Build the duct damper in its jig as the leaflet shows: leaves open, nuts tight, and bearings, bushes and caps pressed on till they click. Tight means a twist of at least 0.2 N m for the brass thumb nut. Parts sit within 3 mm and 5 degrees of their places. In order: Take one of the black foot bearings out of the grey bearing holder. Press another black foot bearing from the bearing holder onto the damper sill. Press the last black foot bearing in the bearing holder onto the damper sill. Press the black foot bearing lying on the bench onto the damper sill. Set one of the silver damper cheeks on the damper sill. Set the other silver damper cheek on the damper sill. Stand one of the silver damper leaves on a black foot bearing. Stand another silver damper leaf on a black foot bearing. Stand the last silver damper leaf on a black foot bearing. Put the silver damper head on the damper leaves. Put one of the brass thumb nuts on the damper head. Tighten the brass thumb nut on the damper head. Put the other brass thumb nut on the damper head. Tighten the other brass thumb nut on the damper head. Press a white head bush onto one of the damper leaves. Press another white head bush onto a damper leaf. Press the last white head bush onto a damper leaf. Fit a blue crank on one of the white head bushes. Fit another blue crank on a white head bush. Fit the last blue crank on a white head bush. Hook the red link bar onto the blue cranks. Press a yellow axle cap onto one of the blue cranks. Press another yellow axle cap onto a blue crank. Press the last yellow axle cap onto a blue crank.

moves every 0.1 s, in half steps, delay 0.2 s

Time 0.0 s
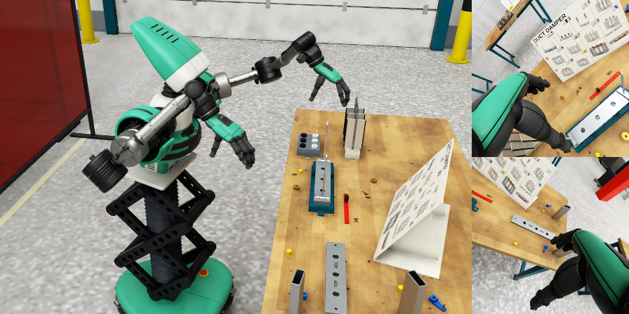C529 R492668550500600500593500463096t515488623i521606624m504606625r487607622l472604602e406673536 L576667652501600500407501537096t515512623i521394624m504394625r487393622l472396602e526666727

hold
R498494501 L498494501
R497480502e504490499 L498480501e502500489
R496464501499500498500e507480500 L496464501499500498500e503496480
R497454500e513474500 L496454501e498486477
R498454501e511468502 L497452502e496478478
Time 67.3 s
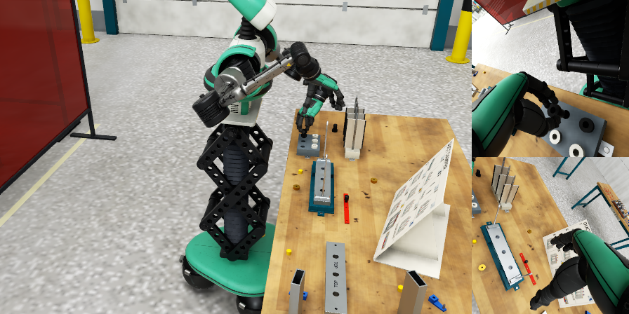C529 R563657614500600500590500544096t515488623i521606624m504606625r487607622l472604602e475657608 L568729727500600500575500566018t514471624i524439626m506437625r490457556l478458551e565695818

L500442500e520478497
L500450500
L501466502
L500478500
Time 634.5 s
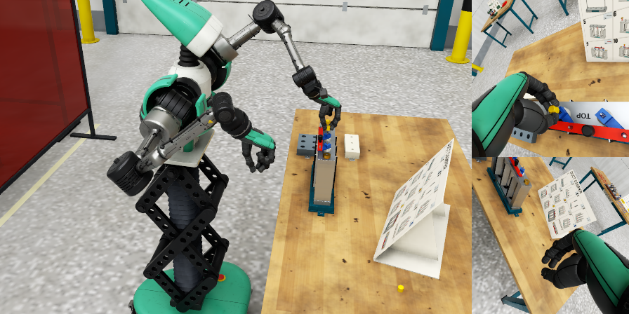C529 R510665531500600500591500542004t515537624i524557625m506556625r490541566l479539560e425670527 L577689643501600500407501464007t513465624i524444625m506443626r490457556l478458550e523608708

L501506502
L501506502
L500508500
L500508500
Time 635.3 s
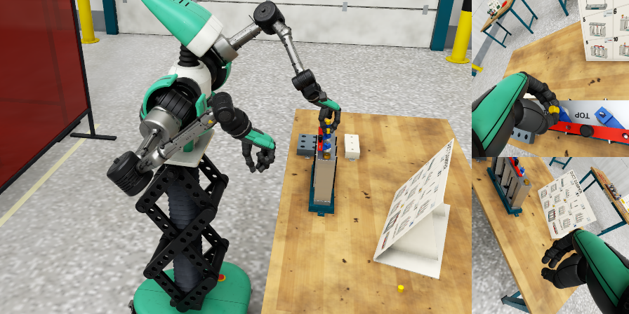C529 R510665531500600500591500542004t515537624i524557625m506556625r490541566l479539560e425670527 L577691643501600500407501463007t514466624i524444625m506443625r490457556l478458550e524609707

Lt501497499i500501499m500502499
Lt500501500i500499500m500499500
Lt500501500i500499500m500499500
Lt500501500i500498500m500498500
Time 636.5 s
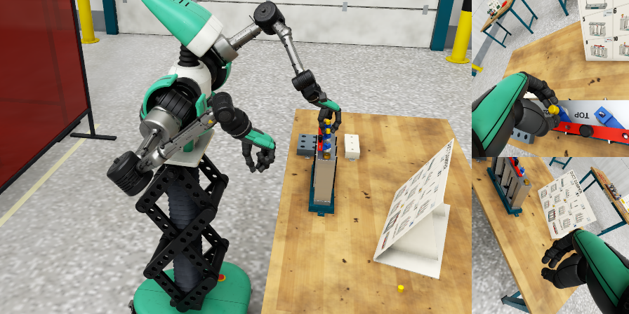C529 R510665531500600500591500542004t515537624i524557625m506556625r490541566l479539560e425670527 L577692643501600500407501464018t514470624i524437625m507437625r490460560l478460554e524609707

L500492500r500500502
L500486500t501497500i500504500m500503500r500500504l500500502
L498480501t501495500i500506500m500505500
L498478501i500506500m500505500l501500501
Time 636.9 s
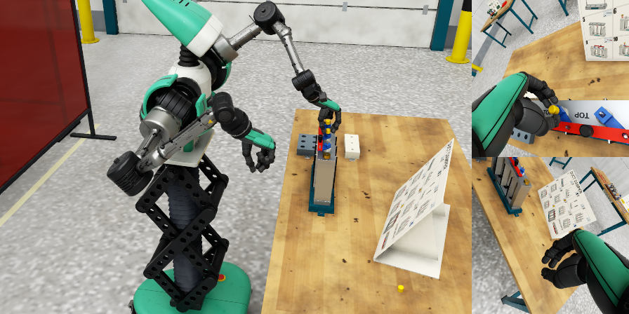C529 R510665531500600500591500542004t515537624i524557625m506556625r490541566l479539560e425670527 L577691643501600500407501464018t515470624i524437626m507437625r490460563l478461558e524609708

L498484501t500496500i500507500m500505500
L500490500t500496500i500507500m500505500
Lt500496500i499506499m500506500
Lt500496500m500505500
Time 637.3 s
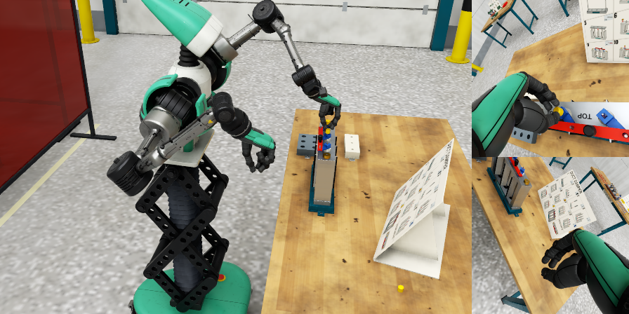C529 R510665531500600500591500542004t515537624i524557625m506556625r490541566l479539560e425670527 L577687643501600500407501464003t515463624i524446626m507444626r490460566l479461560e523608709

L500504500t500496500
L500508500
L500512500t500496498i500503499m499503498r500500499l500500499
L498514501t500496498r500500497l500500497
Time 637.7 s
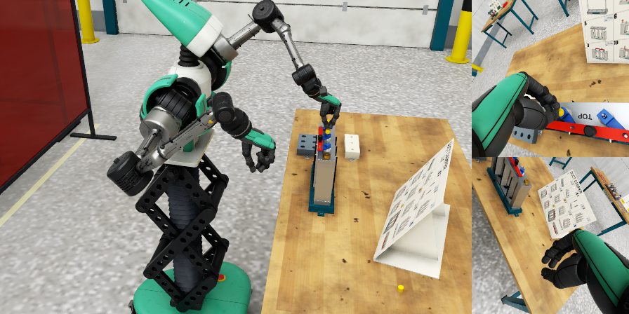C529 R510665531500600500591500542004t515537624i524557625m506556625r490541566l479539560e425670527 L577687643501600500407501463000t515460625i523449625m507449626r490460566l479461560e523608708

L497520500
L497524500r500500497l500500497
L498528501m500501501r500499498l500499498
L500530503r500499498
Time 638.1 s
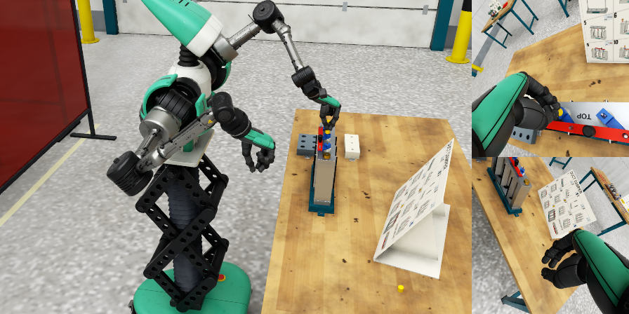C529 R509665531500600500591500542004t515537624i524557625m506556625r490541566l479539560e425670527 L577689643502600499407502464000t515459624i524450625m506452623r490460563l478461556e524609708

L501532502e514520502
Le516524505
L500526503t500498500i499500500m501497502r500500501l501501501
L500518503t500501501i500496501m501493503r500500502l500500502
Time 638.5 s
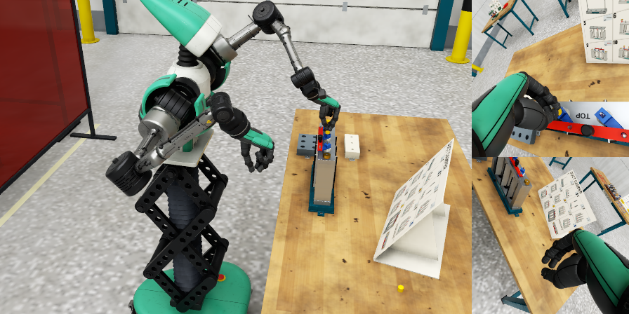C529 R509665531500600500591500542004t515537624i524557625m506556625r490541566l479539560e425670527 L577689643502600499407502464000t515459624i524450625m506453622r490459561l478460555e525610709

L501506502t500503501i500494500m501491503r500499503l500500503
L501494502t499504501i500495500m500491503r500500502l500500502
L501488502t499506501i500495500m500491503r500500502
L500486500i500498500m500493502l500500501
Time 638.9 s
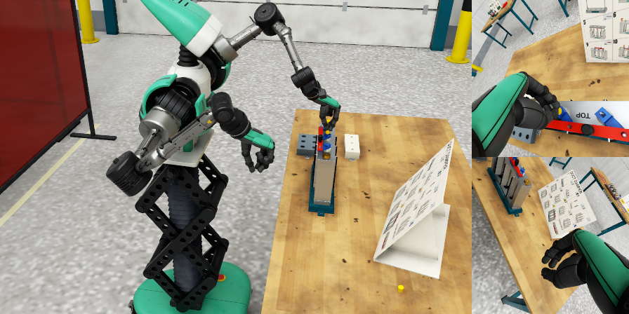C529 R510665531500600500591500542004t515537624i524557625m506556625r490541566l479539560e425670527 L576688643501600500407501464000t516459624i524446625m506449623r490459564l478460558e525611710

L498490501t500501500m500499500r500501501
Lt500499500i500501500m500502500r500501501l501501501
L500498500
hold
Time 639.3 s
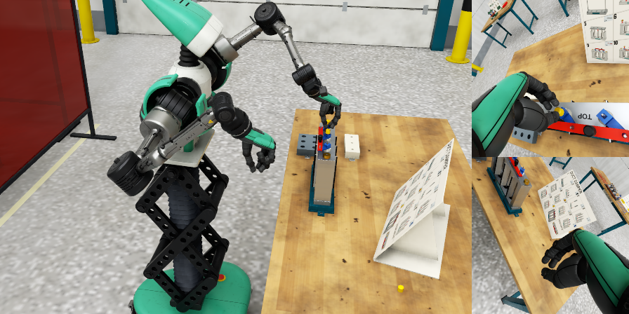C529 R510665531500600500591500542004t515537624i524557625m506556625r490541566l479539560e425670527 L576686643501600500407501463006t515464625i524443625m506442626r490459565l478460559e525610710

hold
hold
L498504501t500494500i500505500m500506500
L498508501
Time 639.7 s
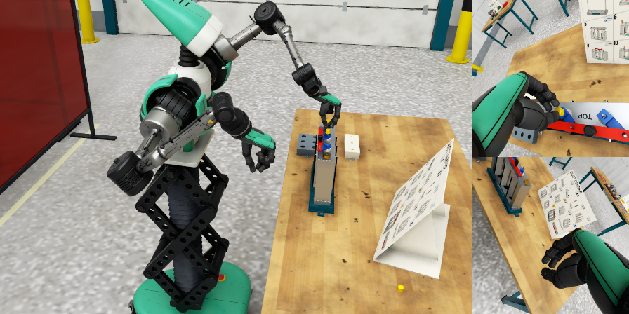C529 R510665531500600500591500542004t515537624i524557625m506556625r490541566l479539560e425670527 L577686643501600500407501463004t515463625i524444625m506444626r490460566l479461559e525610710

L500512500t500496500m500503500
L500514500t501494498i499503499m500503498r500500499l500500499
L501516502r500500497l500500498
L498522501l500500497
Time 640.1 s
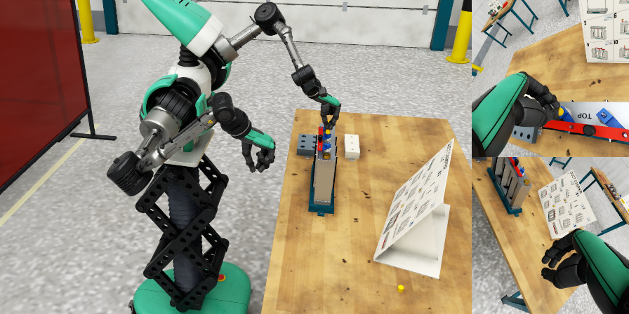C529 R510665531500600500591500542004t515537624i524557625m506556625r490541566l479539560e425670527 L577688643501600500407501463000t515459625i524448625m506449625r490460566l479461559e525611710

L498526501r500500497
L500532500r500499498l500499498
L500536500
L500540500r500499499
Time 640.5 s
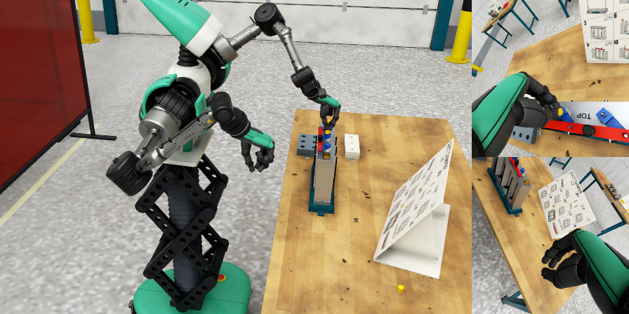C529 R509665531500600500591500542004t515537624i524557625m506556625r490541566l479539560e425670527 L576688643503600499407502463000t515458624i523449625m506449624r490460562l479461556e526611710

L501540502
L501538502
L501530502t501498499i500500499m500500501r500500501l501500501e501502492
L501520502t501502500i500497500m500497502r500500502l501501502
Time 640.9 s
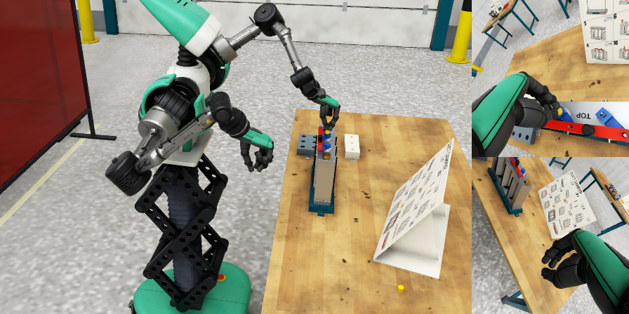C529 R509665531501600500591500542004t515537624i524557625m506556625r490541566l479539560e425670527 L576689643503600499407502463000t515458624i523449625m506449623r490459561l478460555e526611710

L501506502t500505500i500496500m500494502r500502503l500501504
L501496502r500501503l500501503
L500488500t500506501i500498500m500493502
L500484500m500494502r500499502
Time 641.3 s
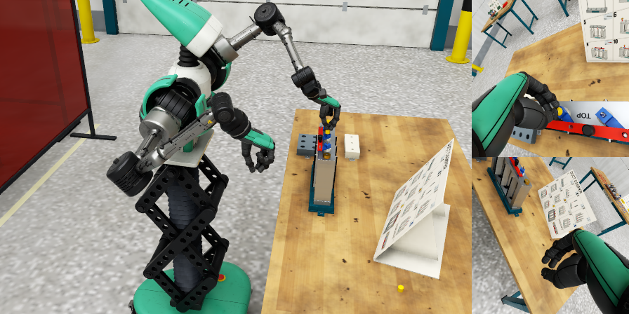C529 R510665531500600500591500542004t515537624i524557625m506556625r490541566l479539560e425670527 L577688643501600500407501464000t515460624i523445625m506447624r490460564l479461559e525610710

Lt500501500m500498500
Lm500501500
hold
Lt500499500
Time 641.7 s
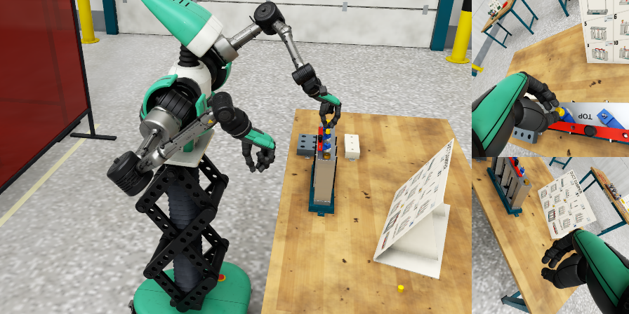C529 R510665531500600500591500542004t515537624i524557625m506556625r490541566l479539560e425670527 L577686643501600500407501463005t515463624i524444625m506443625r490459566l479461559e525610710

R503502500t500497500i500503500m500503500 L500498500
R509508498500502500500t500491500i500508500m500509500 L498494504500502500500
R516516495500506500500t500489500i500511500m500511500 L496486511500504500500
R534530492500510500500i500508500 L492476529500510500500
R552544489500514500500 L486466548501516502500
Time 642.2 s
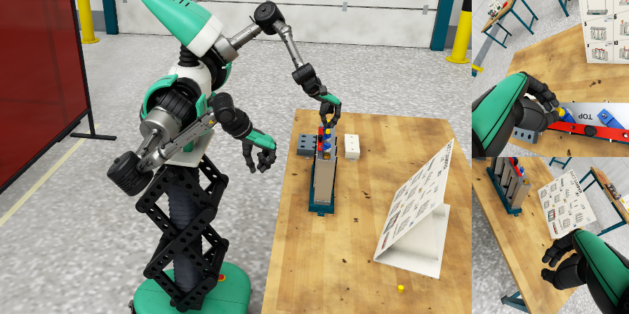C529 R512667531500600500591500540020t515530624i524564625m506564625r490541566l479539560e425669527 L576685644501600500406501465004t515462624i524444625m506443625r490459566l479461559e524609712

R568558487500518500500 L481458572500524503500e462488596
R581570484499522498500 L475452589498532501500e447496620
R587576482499524498500 L469452598498536501500e447530640
R587576479499526498500 L468452604501536502500e444558642
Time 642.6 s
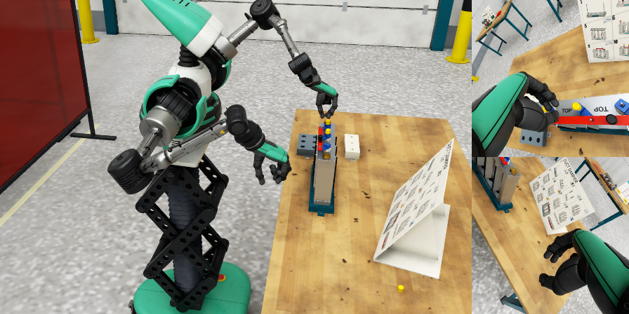C529 R523677528499600501595501531027t515526624i524568625m506568625r490541566l479539560e428665525 L573678656501600500402501478004t515462624i524444625m506443625r490459566l479461559e516607731

R587578479499526498500 L469458606501536502500e439584636
R589578478498524497500 L471464607501538502500e430596620
R588578477498524497500 L470472610501538502500
R588578477499526498500 L469482611501538502500
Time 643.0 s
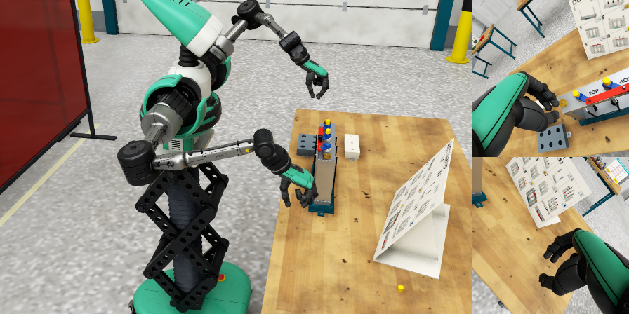C529 R545695523499600500599501511027t515526624i524568625m506568625r490541566l479539560e437655522 L565667681501600499400501508004t515462624i524444625m506443625r490459566l479461559e503624760

R589578478499526498500 L467492615500538503500
R589578478498526497500 L468496617500538503500
R589578478498526497500e598516514 L468500617501538502500e457566520
R590578477498524497500e601532521 L468500617502538503500e434588512
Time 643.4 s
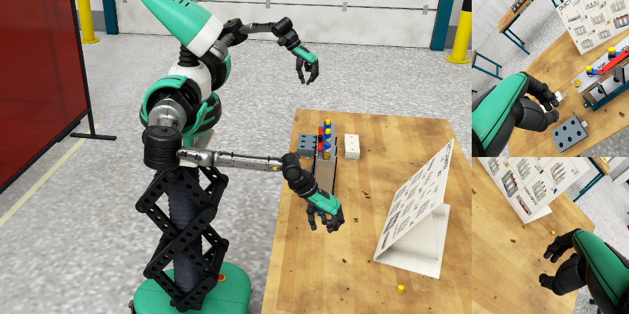C529 R561709519499600501600501495027t515526624i524568625m506568625r490541566l479539560e457645523 L559665702501600499405501532004t515462624i524444625m506443625r490459566l479461559e485649775

R591586474499526498500 L465500619501538502500e447588502
R589580478499526498500 L467500612500538500500e462572496
R578560481498522497500 L473500600501532502500e472534496
R564552485496518498500 L478502584501526504500e477512500
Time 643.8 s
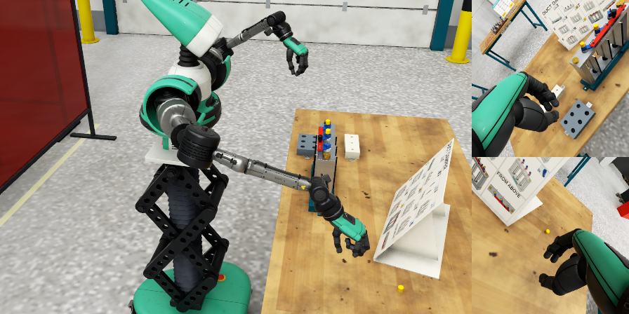C529 R580726515499600501597501478027t515526624i524568625m506568625r490541566l479539560e480651530 L552665726501600499418501557004t515462624i524444625m506443625r490459566l479461559e473666776

R543534488498512497500 L483498558501518502500e486498501
R525520494499508498500 L488498534501510502500e493498500
R511510494 L494498515501504502500
L498498504501502502500
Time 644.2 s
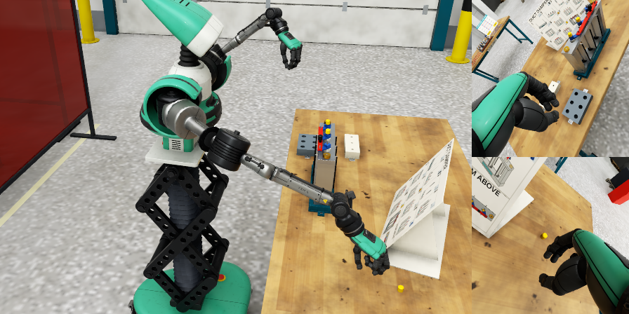C529 R592736512499600500594501467027t515526624i524568625m506568625r490541566l479539560e492658538 L547665742501600500428501570004t515462624i524444625m506443625r490459566l479461559e469669776

hold
hold
hold
L500498500 B505500501
